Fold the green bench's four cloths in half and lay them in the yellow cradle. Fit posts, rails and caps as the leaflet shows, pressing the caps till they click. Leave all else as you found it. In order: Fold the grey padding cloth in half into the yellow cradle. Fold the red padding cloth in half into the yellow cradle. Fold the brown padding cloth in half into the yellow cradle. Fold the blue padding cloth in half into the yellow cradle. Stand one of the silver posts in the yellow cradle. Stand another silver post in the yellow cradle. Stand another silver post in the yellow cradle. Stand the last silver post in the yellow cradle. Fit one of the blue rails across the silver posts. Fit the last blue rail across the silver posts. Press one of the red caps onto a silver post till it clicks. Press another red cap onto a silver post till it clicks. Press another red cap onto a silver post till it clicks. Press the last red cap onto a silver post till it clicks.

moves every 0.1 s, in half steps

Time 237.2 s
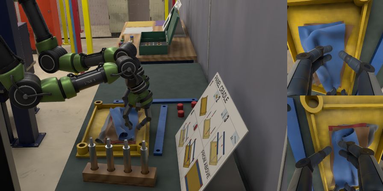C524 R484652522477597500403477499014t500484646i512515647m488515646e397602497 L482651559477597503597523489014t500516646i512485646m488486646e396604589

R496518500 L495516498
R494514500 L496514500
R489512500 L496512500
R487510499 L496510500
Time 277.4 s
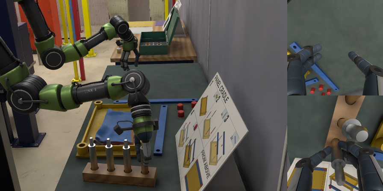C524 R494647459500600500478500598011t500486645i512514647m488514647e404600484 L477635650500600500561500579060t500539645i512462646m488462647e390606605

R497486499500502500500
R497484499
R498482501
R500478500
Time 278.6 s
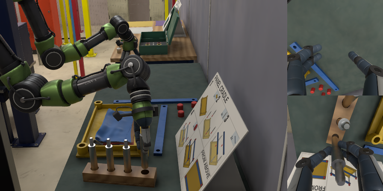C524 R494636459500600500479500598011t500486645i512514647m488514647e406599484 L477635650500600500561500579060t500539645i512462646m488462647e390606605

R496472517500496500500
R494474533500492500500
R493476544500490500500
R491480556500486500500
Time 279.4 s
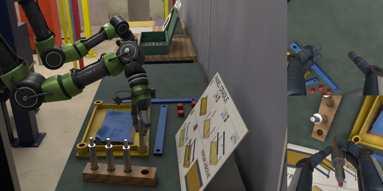C524 R493630477500600499465501594011t500486645i512515647m488513646e404600489 L477635650500600500561500579060t500539645i512462646m488462647e390606605

R497492606501476502500
R496492614500474500500
R497492621500474500500
R496494625502474499500
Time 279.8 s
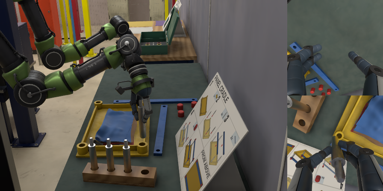C524 R493629496500600499451501587011t500486645i512515647m488513646e403600495 L477635651500600500561500579060t500539645i512462646m488462647e390606605

R495494628502472499500
R497496627502472499500
R497496627502472499500
R497498623500474500500
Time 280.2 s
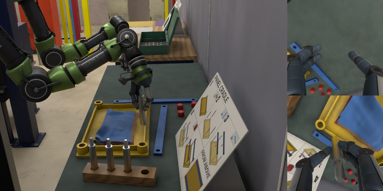C524 R493628518500600499438501578011t500486645i512515647m488513646e404598502 L477635651500600500561500579060t500539645i512462646m488462647e390606605

R499498620500474500500
R499498622502472499500
R498498624503472501500
R499498626502470499500
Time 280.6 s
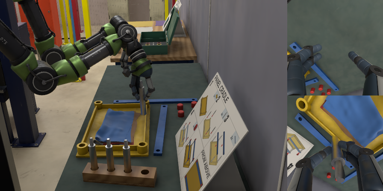C524 R493629539500600499426500567011t500486645i512515647m488513646e406596509 L477636651500600500561500579060t500539645i512462646m488462647e390606605

R499500626502470499500
R500500624502470499500
R500500619502472499500
R499502611502476499500
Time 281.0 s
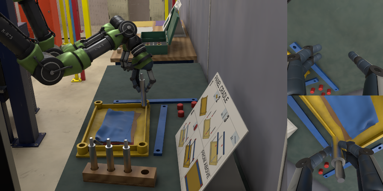C524 R493629560500600499416500554011t500486645i512515647m488513646e409591519 L477636651500600500561500579060t500539645i512462646m488462647e390606605

R500502602502478499500
R499502590502482499500
R500502578500484500500
R499504565500488500500
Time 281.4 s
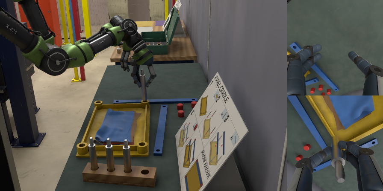C524 R494630575500600499410500545011t500486645i512515647m488513646e412585527 L477636651500600500561500579060t500539645i512462646m488462647e390606605

R499506559502490499500
R500510552502492499500
R499510548502492499500
R499512539
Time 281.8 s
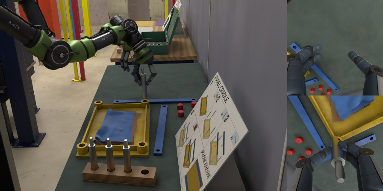C524 R494632585500600499408500540011t500486645i512515647m488513646e414580532 L477636651500600500561500579060t500539645i512462646m488462647e390606605

R500510530502496499500
R498510520t500513495
R499506513
hold
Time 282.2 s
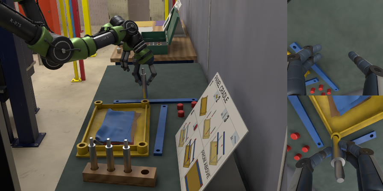C524 R495634589500600500408500539011t500486645i512515647m488513646e415578535 L477636651500600500561500579060t500539645i512462646m488462647e390606605

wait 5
R498496496
hold
hold
R497498497
R497502497499500503500
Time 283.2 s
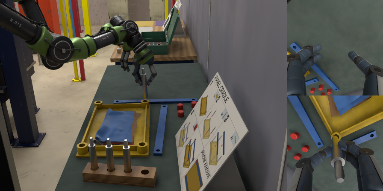C524 R495634588500600500408500539011t500486645i512515647m488513646e415577535 L477636651500600499561500579060t500539645i512462646m488462647e390606605

R497506497500500504500
R499506498500500506500
R499506498502500506500
R499504498
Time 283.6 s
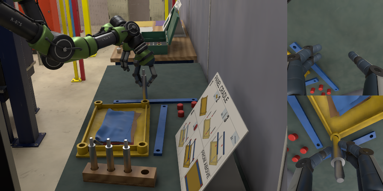C524 R495635588497600500408497539011t500486645i512515647m488513646e417576536 L477636651500600499561500579060t500539645i512462646m488462647e390606605

R497504499502500504500
R497504499
R497502499
R497502497
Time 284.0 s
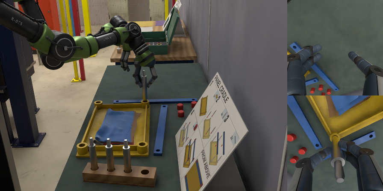C524 R495637589495600501408495539011t500486645i512515647m488513646e417575536 L477636651500600500561500579060t500539645i512462646m488462647e390606605

R497504497i500484493
R497506497
R498506496
R498506496
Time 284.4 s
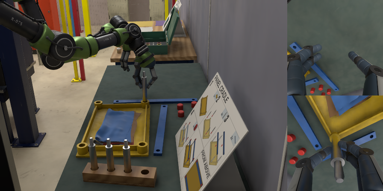C524 R495638589495600501408495539011t500485645i512514647m488513646e417575536 L477636651500600499561500579060t500539645i512462646m488462647e390606605

R499508498
R497510499
R497512499
R497512497
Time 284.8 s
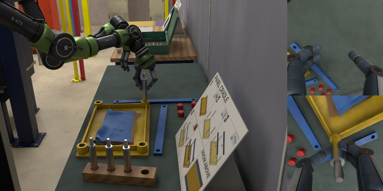C524 R495640589495600501408495539011t500485645i512514647m488513646e418575536 L477636651500600499561500579060t500539645i512462646m488462647e390606605

R497510497
R497510497
R497510497
R497510497
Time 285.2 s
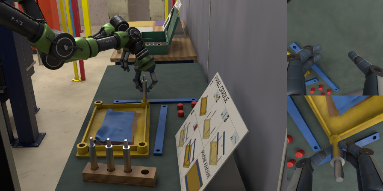C524 R495642589495600501408495539011t500485645i512514647m488513646e418575536 L477636651500600499561500579060t500539645i512462646m488462647e390606605

R499510498
R499510498
R498510496
R497510497
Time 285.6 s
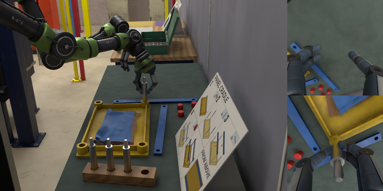C524 R495644589495600501408495539011t500485645i512514647m488513646e418574537 L477636651500600499561500579060t500539645i512462646m488462647e390606605

R497510497
R497512497
R497508497
hold
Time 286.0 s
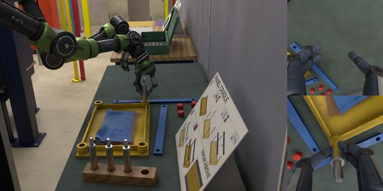C524 R495646589495600501408495539011t500485645i512514646m488513646e418574537 L477635651500600500561500579060t500539645i512462646m488462647e390606605

R497504497
hold
hold
hold
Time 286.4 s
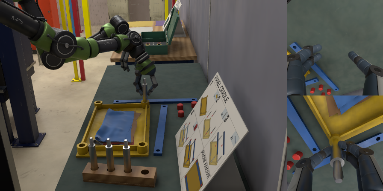C524 R495646589496600501408496539011t500485645i512514646m488513646e419573537 L477636651500600500561500579060t500539645i512462646m488462647e390606605

R496506495
R496508495
R496510495
hold
R496512495
hold
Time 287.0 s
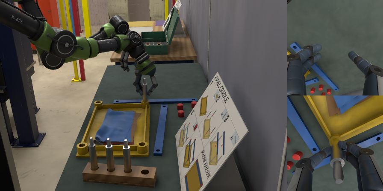C524 R495646589496600501408496539011t500485645i512514646m488512646e419573537 L477635651500600500561500579060t500539645i512462646m488462647e390606605

hold
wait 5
R497502497500500500500t500507498i500492497m500495498
R496506495t500501500i500499500m500499500
Rt500498500i500501500m500501500
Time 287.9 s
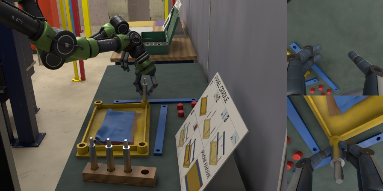C524 R495646589496600501408496539013t500485645i512516647m488514646e419573537 L477636651500600499561500579060t500539645i512462646m488462647e390606605

Rt500497500i500502500m500502500
Rt500496500i500503500m500503500
Rt500492500i500507500m500509500
Rt500488500i500514500m500516500
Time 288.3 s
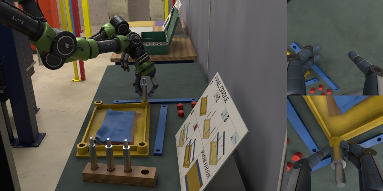C524 R495647589496600501408496539025t500478645i512521647m488520646e419574537 L477636651500600499561501579060t500539645i512462646m488462647e390606605

Ri500511500m500513500
Ri500506500m500507500
hold
hold
R497496497
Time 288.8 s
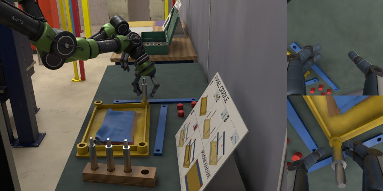C524 R495647589496600501408496539042t500470645i512529647m488529647e419574537 L477636651500600499561501579060t500539645i512462646m488462647e390606605

R497486497
R497476497
R497462497
R497450499
